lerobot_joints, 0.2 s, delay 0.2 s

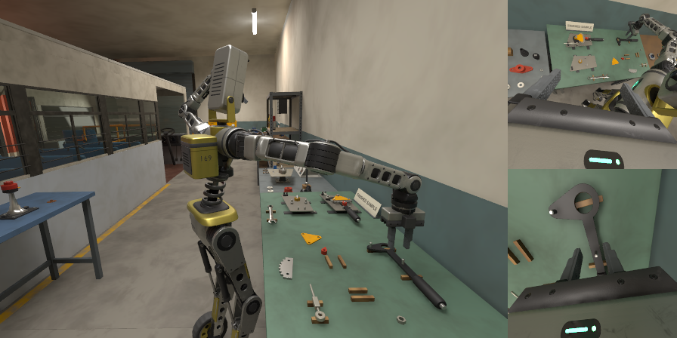R joints 85 79 -105 65 -82 71 -75, 384 -602 71, 0 0 -100, 86 -51 0, 39. L joints 17 113 43 105 -27 89 0, 256 236 572, 37 -61 -70, -77 -62 14, 110. Torso joints 468. Base. Camera -369 -999 495, 48 85 -22, 87 -49 -2
{"right_j1.pos": 85.1, "right_j2.pos": 78.8, "right_j3.pos": -105.5, "right_j4.pos": 64.5, "right_j5.pos": -81.6, "right_j6.pos": 71.4, "right_j7.pos": -75.0, "right_grip.pos": 35, "left_j1.pos": 16.9, "left_j2.pos": 112.9, "left_j3.pos": 43.0, "left_j4.pos": 105.3, "left_j5.pos": -26.7, "left_j6.pos": 88.6, "left_j7.pos": -0.4, "left_grip.pos": 100, "t1.pos": 467.9, "forward.pos": 0.0, "left.pos": 0.0, "turn_left.pos": 0.0}

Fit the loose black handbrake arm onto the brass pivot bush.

{"right_j1.pos": 79.4, "right_j2.pos": 77.2, "right_j3.pos": -106.2, "right_j4.pos": 57.3, "right_j5.pos": -77.1, "right_j6.pos": 66.3, "right_j7.pos": -82.1, "right_grip.pos": 35, "left_j1.pos": 16.9, "left_j2.pos": 112.9, "left_j3.pos": 43.0, "left_j4.pos": 105.3, "left_j5.pos": -26.7, "left_j6.pos": 88.6, "left_j7.pos": -0.4, "left_grip.pos": 100, "t1.pos": 467.9, "forward.pos": -0.2, "left.pos": 0.0, "turn_left.pos": 0.0}
